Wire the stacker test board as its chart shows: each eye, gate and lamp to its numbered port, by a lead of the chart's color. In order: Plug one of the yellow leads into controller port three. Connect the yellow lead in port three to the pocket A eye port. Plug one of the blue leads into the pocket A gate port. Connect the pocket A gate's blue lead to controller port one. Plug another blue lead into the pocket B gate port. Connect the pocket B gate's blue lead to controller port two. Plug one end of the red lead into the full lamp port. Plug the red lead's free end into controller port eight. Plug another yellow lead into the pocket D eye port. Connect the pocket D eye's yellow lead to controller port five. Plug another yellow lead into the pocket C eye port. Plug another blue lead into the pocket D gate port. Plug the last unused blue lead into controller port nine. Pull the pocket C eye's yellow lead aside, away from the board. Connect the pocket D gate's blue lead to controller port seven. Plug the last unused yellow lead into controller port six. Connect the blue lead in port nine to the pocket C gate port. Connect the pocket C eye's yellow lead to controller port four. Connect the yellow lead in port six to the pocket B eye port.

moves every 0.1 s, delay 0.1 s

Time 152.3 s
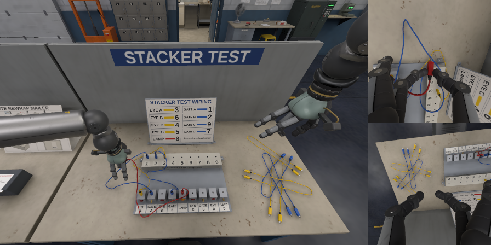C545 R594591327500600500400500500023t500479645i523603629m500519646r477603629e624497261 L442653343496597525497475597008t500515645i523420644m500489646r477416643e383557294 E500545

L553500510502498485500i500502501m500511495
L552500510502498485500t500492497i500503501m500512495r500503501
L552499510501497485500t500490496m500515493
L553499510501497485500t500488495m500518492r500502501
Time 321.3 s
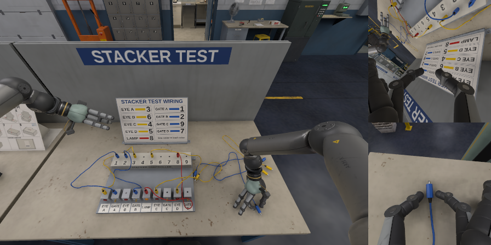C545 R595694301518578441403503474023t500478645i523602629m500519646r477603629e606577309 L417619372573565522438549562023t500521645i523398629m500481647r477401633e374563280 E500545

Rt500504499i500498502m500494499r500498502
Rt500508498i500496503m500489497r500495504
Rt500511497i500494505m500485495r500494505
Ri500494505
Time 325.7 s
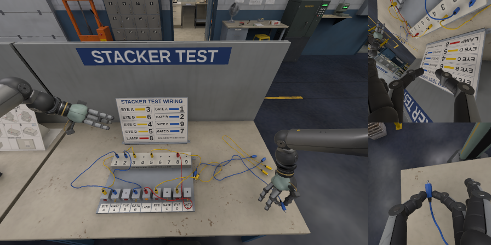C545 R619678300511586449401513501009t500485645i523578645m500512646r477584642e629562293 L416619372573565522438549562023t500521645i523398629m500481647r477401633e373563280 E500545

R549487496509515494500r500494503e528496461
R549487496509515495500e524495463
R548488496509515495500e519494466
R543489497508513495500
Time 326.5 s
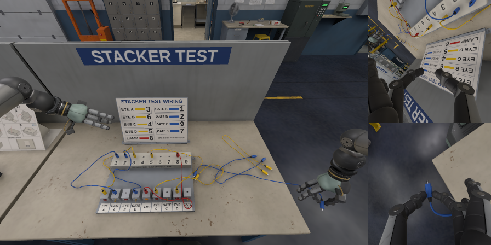C545 R656668299505595468412520543009t500485645i523578645m500512646r477578645e647556264 L416619372573565522438549562023t500521645i523398629m500481647r477401633e373562280 E500545

R529491497505509497500
R530491497506509497500
R529492497506509496500
R529492497506509496500
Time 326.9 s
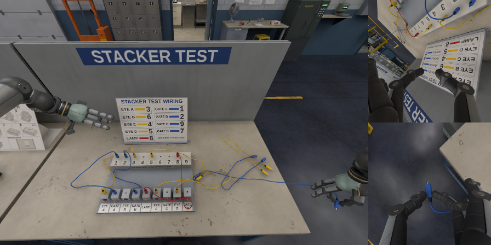C545 R670665299506597476421519559009t500485645i523578645m500512646r477578645e650557255 L416619372573565522438549562023t500521645i523398629m500481647r477401633e373562280 E500545

R528492497505509497500
R528492497505509497500
R528492497506509496500
R527492497505508496500
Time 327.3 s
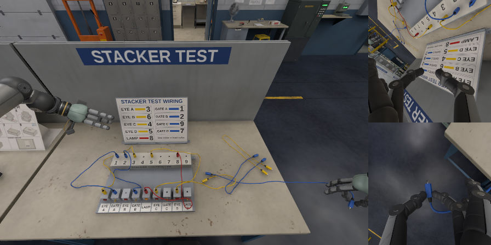C545 R683662298507598484431517570009t500485645i523578645m500512646r477577645e651557250 L416619372573565522438549562023t500521645i523398629m500481647r477401633e373562280 E500545

R522493497504507497500
R516494498503505498500
R507497499502503499500
hold
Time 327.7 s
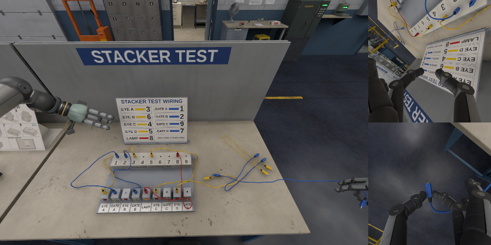C545 R690660298509599487437516576009t500485645i523578645m500512646r477577645e651557249 L416619372573565522438549562023t500521645i523398629m500481647r477401633e373563281 E500545

R499499499
hold
hold
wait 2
R498499499
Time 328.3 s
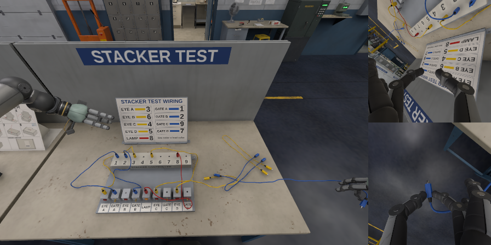C545 R690660298509599487437516576009t500485645i523578645m500512646r477577645e651557248 L416619372573565522438549562023t500521645i523398629m500481647r477401633e373563281 E500545

hold
hold
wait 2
R504497489
R510495478
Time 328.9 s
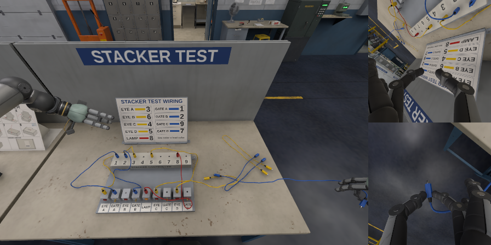C545 R690660298509599487437516576009t500485645i523578645m500512646r477577645e651557247 L416619372573565522438549562023t500521645i523398629m500481647r477401633e373562281 E500545

R514495472t500509497m500487495
R515494470t500511496m500485493
R516494470t500512495m500482492
R516494470t500514494m500480490
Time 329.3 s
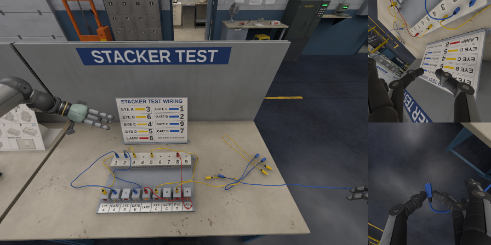C545 R696658286509599487437515576008t500486645i523578645m500512647r477577645e652559238 L416619372573565522438549562023t500521645i523398629m500481647r477401633e373563281 E500545

R515494470t500515493m500477488
R515494470t500517492m500475487
R515494471
R515494470
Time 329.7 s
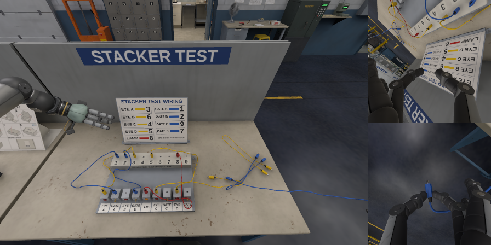C545 R703656274509599487437515576008t500486644i523578645m500512646r477577645e652560230 L416619372573565522438549562023t500521645i523398629m500481647r477401633e373563281 E500545

R515494469t500516493
R515494470
R515494470
R516493471e498494493
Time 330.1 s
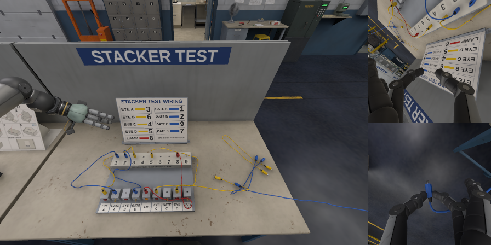C545 R710654262508599487437515576008t500487644i523578645m500512646r477578645e651560224 L416619372573565522438549562023t500521645i523398629m500481647r477401633e373563281 E500545

R517493469500501499500e499492494
R516493471e499490497
R515493471500500499500e500491497
R514493472
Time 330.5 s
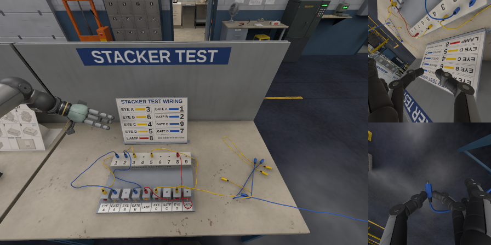C545 R716652251508599488438515577008t500487644i523578645m500512646r477578645e651557222 L416619372573565522438549562023t500521645i523398629m500481647r477401633e373563281 E500545

R513494475t500514494m500479490
R510496480t500515493m500476488
R505497489t500516493m500475487
hold
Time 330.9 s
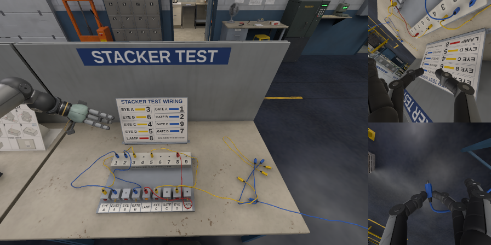C545 R722650240508599487437515577008t500487644i523578645m500512646r477578645e651556222 L416619372573565522438549562023t500521645i523398629m500481647r477401633e373563281 E500545

R499499499t500514494m500479490
R499499499t500509497i500499500m500486494r500499500
Rt500507497m500489495
hold
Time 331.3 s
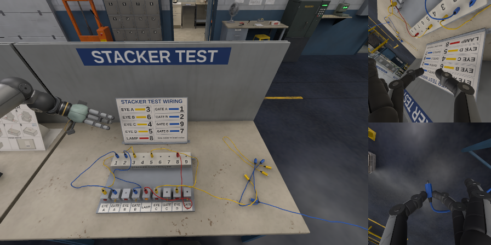C545 R722650239509599487437515576008t500486644i523578645m500512646r477577645e651556222 L416619372573565522438549562023t500521645i523398629m500481647r477401633e373563281 E500545

Rm500488495r500501500
hold
hold
hold
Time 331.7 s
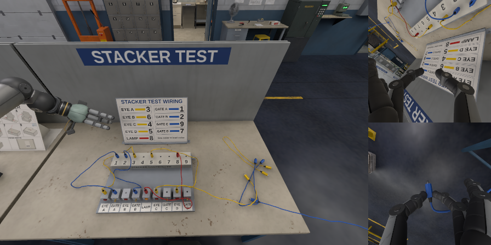C545 R722650239509599487437515576009t500486645i523577645m500512646r477578645e651556222 L416619372573565522438549562023t500521645i523398629m500481647r477401633e373563281 E500545

hold
R489493505501496502500
R478486513503492504500e498487486 Le501500500
R469479518504489506500t500508497i500501500m500487495e496479483 Le501500501
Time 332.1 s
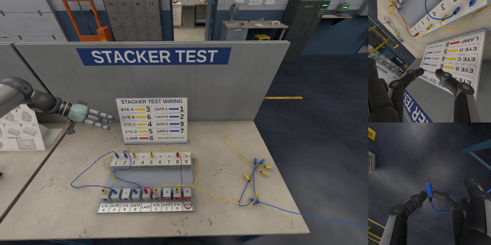C545 R719649241507599489434513574009t500486645i523577645m500512646r477578645e650553219 L416619372573565522438549562023t500521645i523398629m500481647r477401633e373563281 E500545

R461474523504487508500m500488495e495474484
R459473526505486508500m500487495e495474488
R458473527506485508500t500510496m500484493e494472490
R457473527506485508500t500512495m500482492e493472491
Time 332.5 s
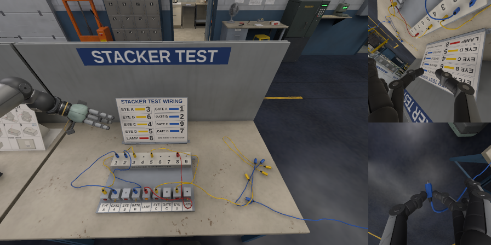C545 R705640250499600494422503562009t500486645i523578645m500512646r477578645e649545214 L416619372573565522438549562023t500521645i523398629m500481647r477401633e373563281 E500545

R457473526506485508500t500513494m500479490e493472495
R458474526507485508500t500515494m500477489e492471498
R457474526508485508500t500516492m500475487e491469500
R457474526508485508500e491475498
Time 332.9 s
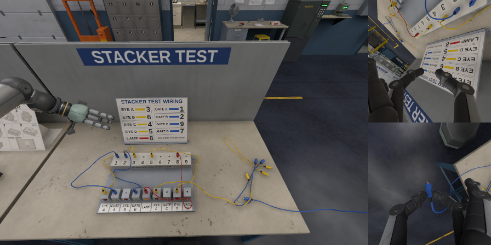C545 R684628263487599503409487540008t500487644i523578645m500512646r477578645e644528210 L416619372573565522438549562023t500521645i523398629m500481647r477401633e373562281 E500545

R458475525508485507500e493485495
R457476525509485507500t500516493e495494492
R456478524510486507500
R453485521510486507500
